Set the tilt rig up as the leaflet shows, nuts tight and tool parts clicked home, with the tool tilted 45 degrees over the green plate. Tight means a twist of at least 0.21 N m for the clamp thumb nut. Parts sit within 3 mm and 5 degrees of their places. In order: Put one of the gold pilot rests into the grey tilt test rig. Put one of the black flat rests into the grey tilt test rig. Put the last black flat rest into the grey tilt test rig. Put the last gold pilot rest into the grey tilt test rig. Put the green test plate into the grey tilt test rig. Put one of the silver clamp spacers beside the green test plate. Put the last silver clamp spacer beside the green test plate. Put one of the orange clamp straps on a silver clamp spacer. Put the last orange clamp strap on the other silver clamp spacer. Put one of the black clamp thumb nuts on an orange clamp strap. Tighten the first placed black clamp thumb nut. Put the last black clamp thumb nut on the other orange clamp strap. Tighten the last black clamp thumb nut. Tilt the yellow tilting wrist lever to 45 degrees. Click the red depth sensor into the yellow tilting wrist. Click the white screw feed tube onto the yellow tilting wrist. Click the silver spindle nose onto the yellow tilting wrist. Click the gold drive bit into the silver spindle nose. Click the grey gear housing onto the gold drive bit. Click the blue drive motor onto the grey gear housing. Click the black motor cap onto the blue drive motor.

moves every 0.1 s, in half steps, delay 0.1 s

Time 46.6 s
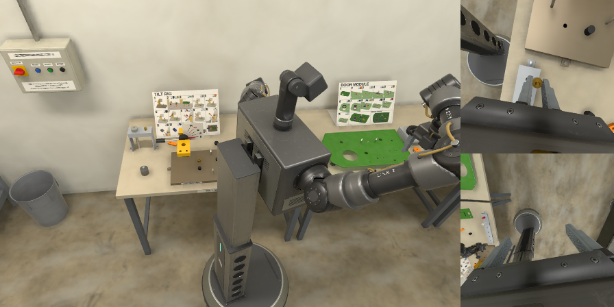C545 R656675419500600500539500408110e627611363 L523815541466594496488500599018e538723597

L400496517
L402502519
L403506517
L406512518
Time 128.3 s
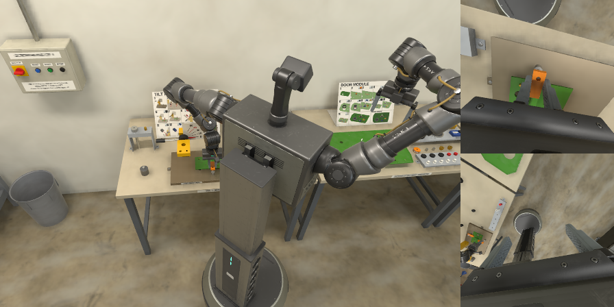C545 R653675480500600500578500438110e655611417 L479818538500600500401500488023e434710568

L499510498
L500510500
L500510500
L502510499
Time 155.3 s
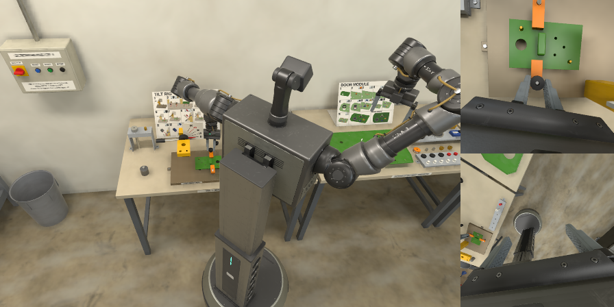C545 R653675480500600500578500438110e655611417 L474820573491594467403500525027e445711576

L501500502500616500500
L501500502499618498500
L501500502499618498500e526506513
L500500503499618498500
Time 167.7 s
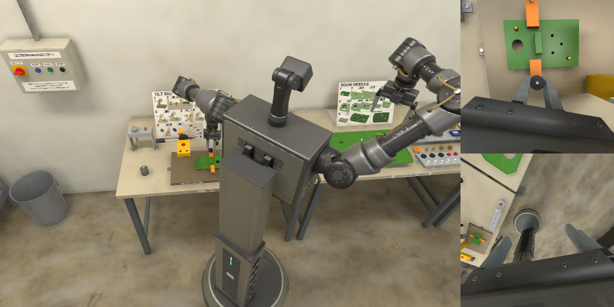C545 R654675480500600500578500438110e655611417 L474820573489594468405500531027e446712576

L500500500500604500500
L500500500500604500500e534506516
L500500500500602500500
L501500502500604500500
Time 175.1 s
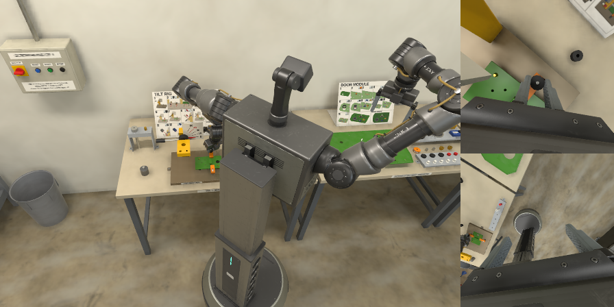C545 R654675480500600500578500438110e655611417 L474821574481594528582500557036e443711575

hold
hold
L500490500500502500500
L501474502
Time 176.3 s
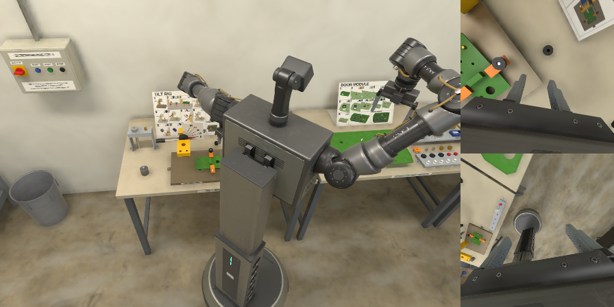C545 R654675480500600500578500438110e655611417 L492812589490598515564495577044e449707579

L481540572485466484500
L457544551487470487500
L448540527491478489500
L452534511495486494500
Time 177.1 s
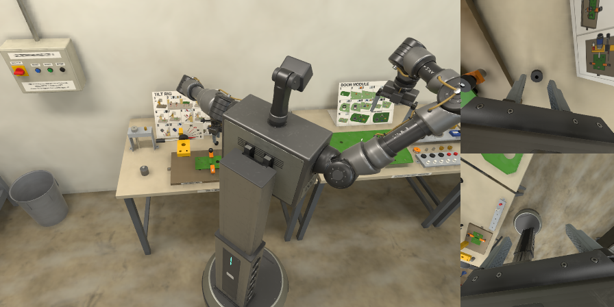C545 R653675480500600500578500438110e655611417 L482825603500600500539500592044e448710578

hold
L500500500
hold
hold
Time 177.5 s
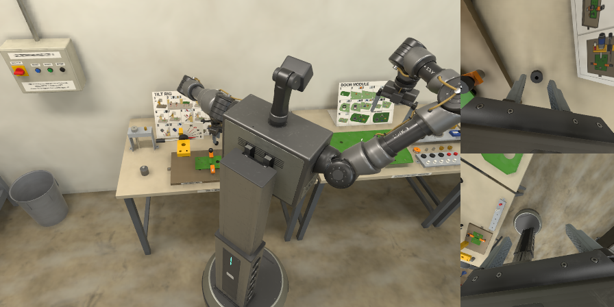C545 R653675480500600500578500438110e655611417 L482826603500600500539500592044e449711578

hold
hold
L502506499
L500514497
L499524498
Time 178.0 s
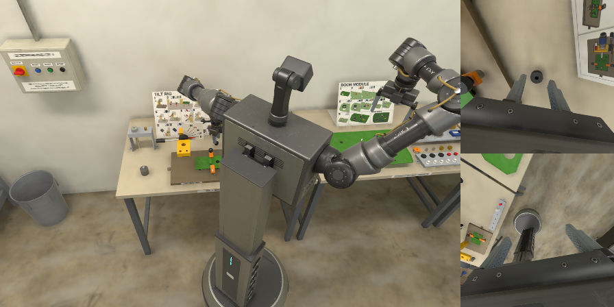C545 R654675480500600500578500438110e655611417 L482827603500600500539500592044e449712578

L499532498
L500528497
L500518500
L500508500
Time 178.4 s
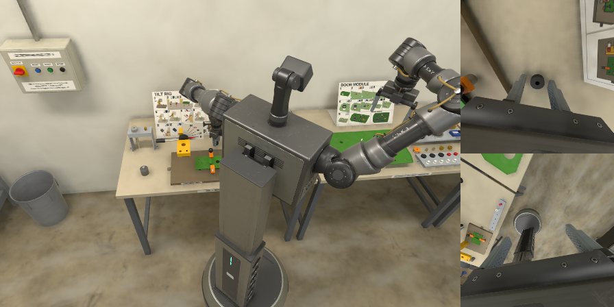C545 R654675481500600500578500438110e655611417 L482833603500600500539500592044e451715578

L502504499
hold
L500500500500500500474
hold
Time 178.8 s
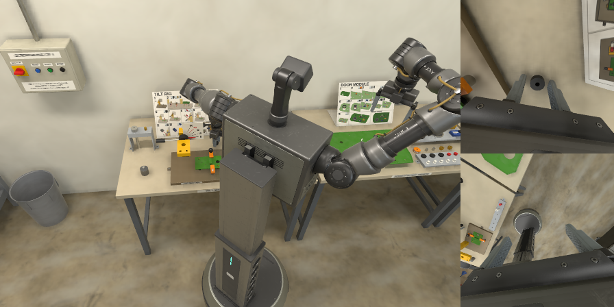C545 R653675480500600500578500438110e655611417 L482833603500600500539500592044e452716578

hold
L500500500
hold
hold
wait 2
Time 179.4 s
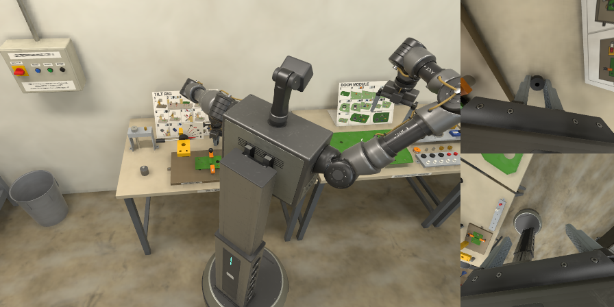C545 R654675480500600500578500438110e655611417 L482833603500600500539500592027e452716578

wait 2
L499486498
L501468494
L505452478
L510444458
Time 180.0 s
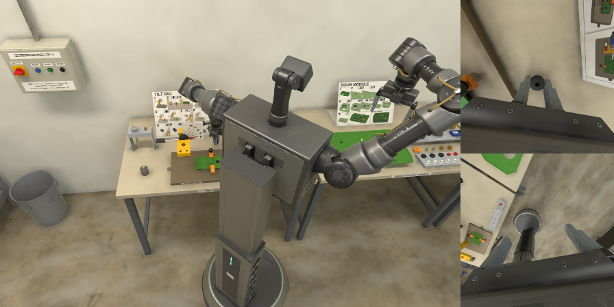C545 R654675481500600500578500438110e655611417 L482828601500600500539500592027e448712578

L516440435e465458492
L521442418
L523444411
L523446409
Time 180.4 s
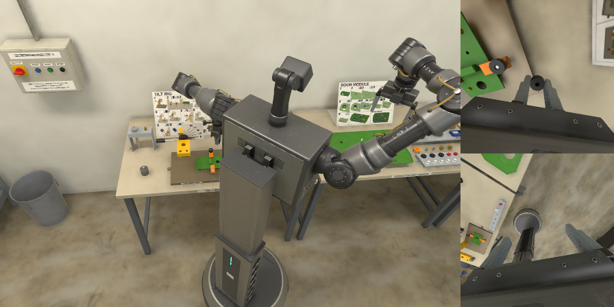C545 R653675480500600500578500438110e655611417 L486816586500600501539500592027e441705575

L523446409
L523448411
L520454424
L515462439
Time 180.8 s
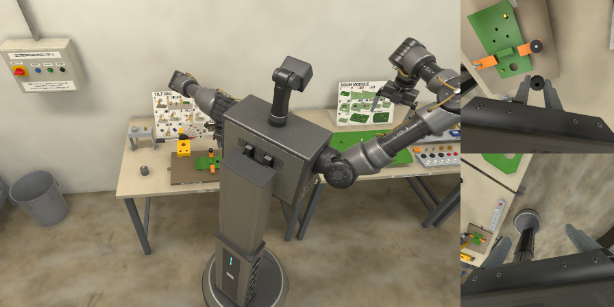C545 R653675480500600500578500438110e655611417 L491805568500600501539499592027e439702574

L510474458
L507482474
L503492487
hold
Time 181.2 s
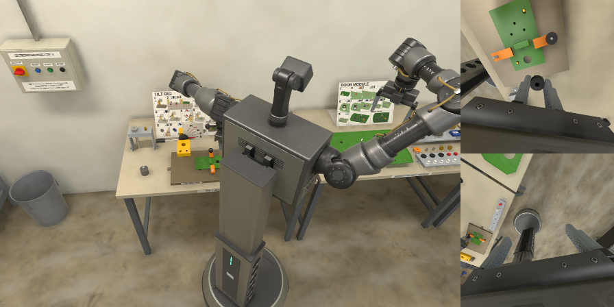C545 R654675480500600500578500438110e655611417 L492800562500600500539500592027e440702575

hold
hold
B500500505
B500500519
B500500537
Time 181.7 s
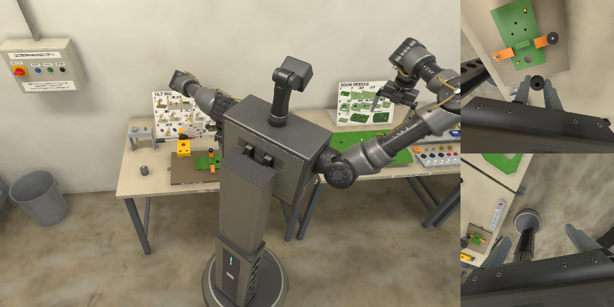C545 R653675481500600500579500439110e655611420 L491800561500600500538500592027e437702573

R495500504 L496500501 B500500550
B500500552
B500500544
B500500528
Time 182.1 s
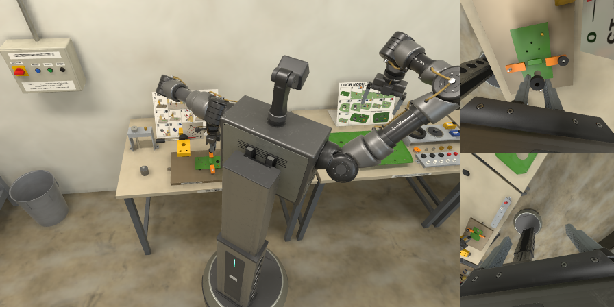C545 R646675498500600500587500450110e658611438 L475801554500600500525500597027e420702557

R506500495
L507496499
hold
L503500500
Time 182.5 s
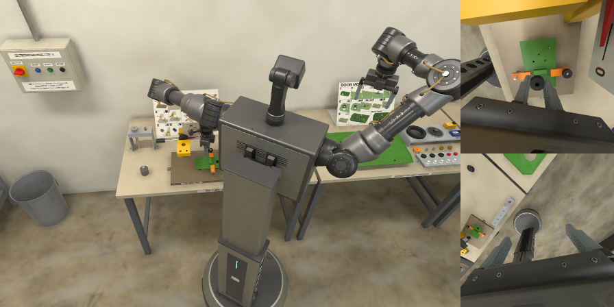C545 R645675501500600500588500453110e658611440 L472800552500600500522500598027e418702556

hold
hold
hold
R503500497
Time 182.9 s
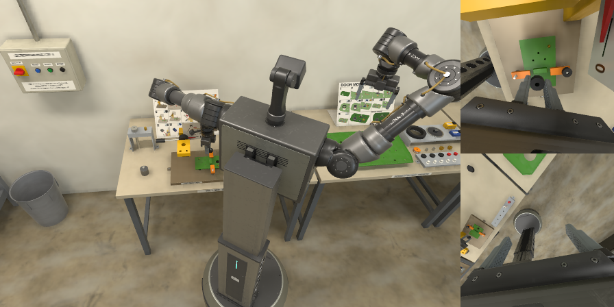C545 R645675502500600500588500453110e658611440 L472801552500600500522500598027e418702556

hold
hold
L502486493
L506474485500498500500
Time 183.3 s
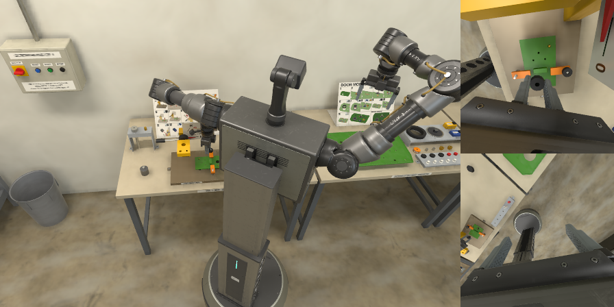C545 R645675501500600500588500453110e658611440 L472800552500600500522500598027e418702556

L515486462500494500500
L526512440500494500500
L531540433500492500500
L529560440500492500500
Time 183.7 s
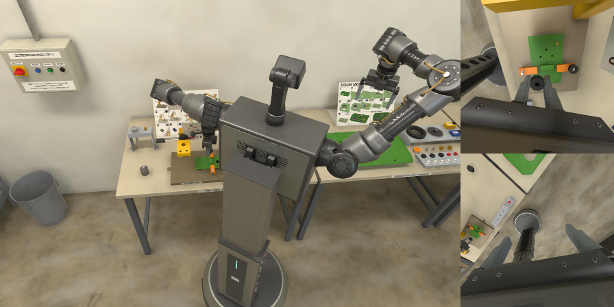C545 R645675501500600500588500453110e658611440 L475799545500600500519500598027e421704558

L520564458500494500500
L508558478500496500500
L501540492
L500524497
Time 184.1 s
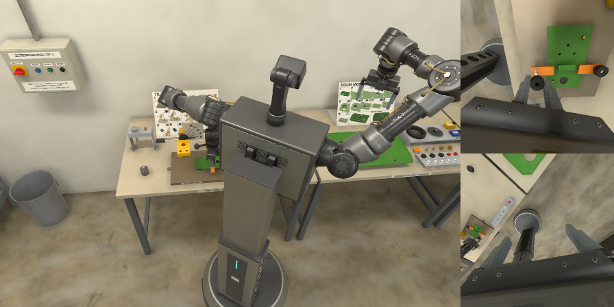C545 R645675502500600500588500453110e658611440 L479812535499600500514500599027e427717559

L502510499
L502504499
hold
hold
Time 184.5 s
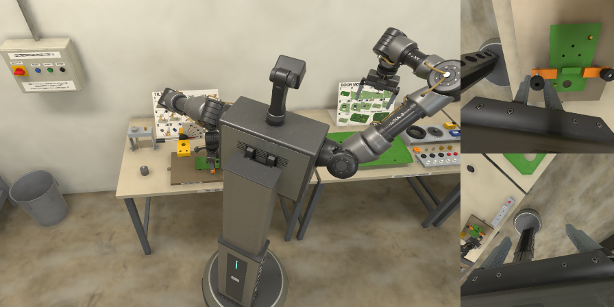C545 R645675501500600500588500453110e658611440 L479814535500600500514500599027e427718558

hold
L500502500
L500506500
L501508502
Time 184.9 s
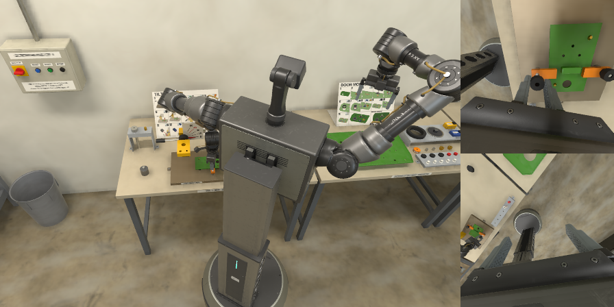C545 R645675501500600500588500453110e658611440 L479815535500600500514500599027e427718558

L501510502
L500510500
L500510500
L500510500
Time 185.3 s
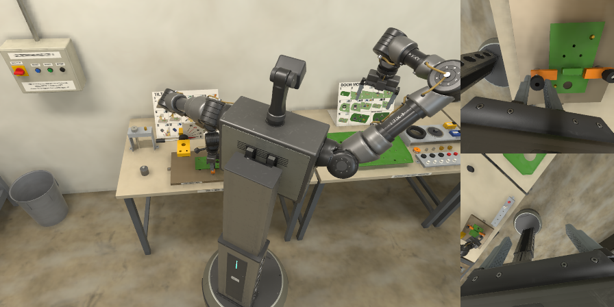C545 R645675501500600500588500453110e658611440 L479817535500600500514500599027e427719558

L500510500
L500510500
L500510500
L500510500
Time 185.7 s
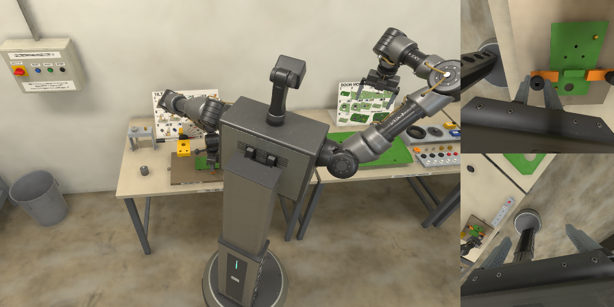C545 R645675501500600500588500453110e658611440 L479819535500600500514500599027e427720557

hold
hold
hold
hold
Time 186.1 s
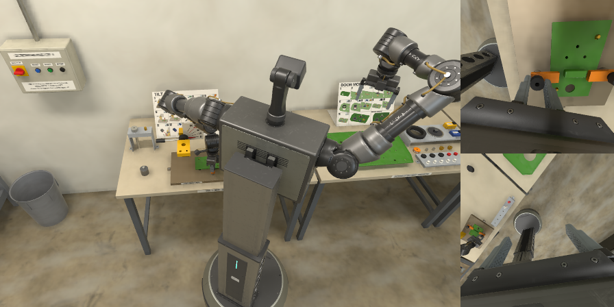C545 R645675501500600500588500453110e658611440 L479820535500600500514500599027e427720557

L500502500500508500500
L500502500500522500500
L500502500500556500500e505496506
L500502500500588500500
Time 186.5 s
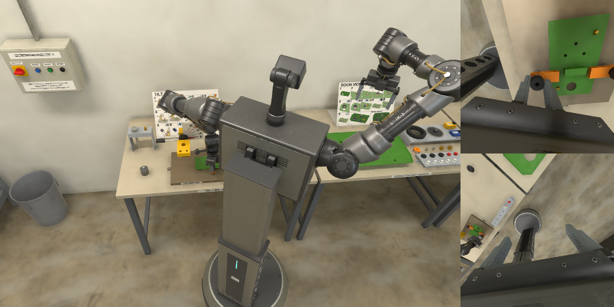C545 R645675501500600500588500453110e658611440 L479820535500600500533500594027e427720558

L500502500500606500500
L500502500500604500514
L500502500500560500509
L500502500500508500500
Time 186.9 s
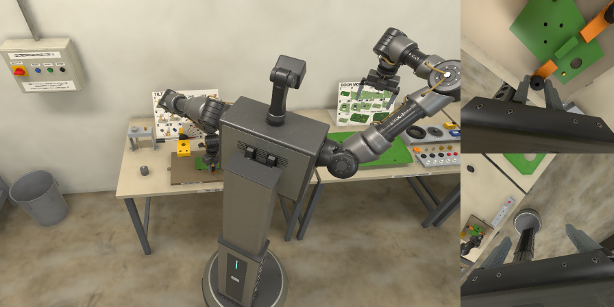C545 R645675501500600500588500453110e658611440 L479820535500600500582500557041e428720558

L500500500500450500500
L500498500500408500500
L500498500500390500500
L500500500500388500500e501498502
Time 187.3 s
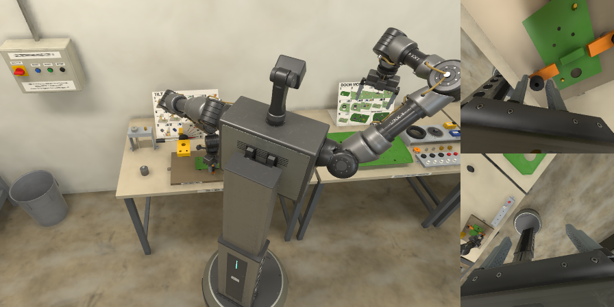C545 R645675501500600500588500453110e658611440 L479820535500600500542500591036e427720557

L500500500500388500500
L501500502500388500500
L500500500500388500500
L500500500500388500500
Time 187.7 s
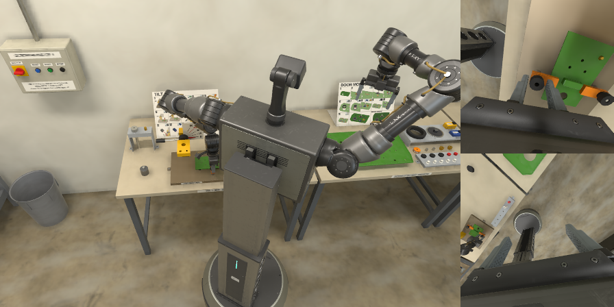C545 R645675501500600500588500453110e658611440 L479820535500600500463500593036e427720557

L499500498500388500500
L500500500500386500500e497500500
L500500500500388500500
L500500500500388500500
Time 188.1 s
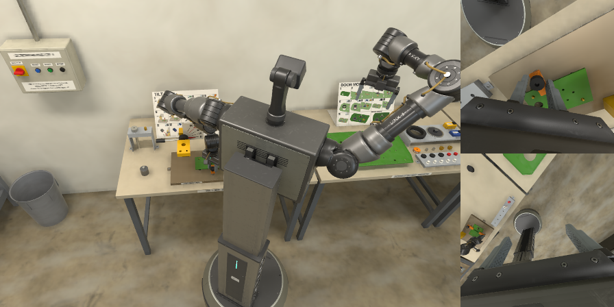C545 R645675501500600500588500453110e658611440 L479820535500600500407500537036e426721556

L500500500500388500500
L499500498500388500500
L500498500500388500500e501498502
L499500498500386500500
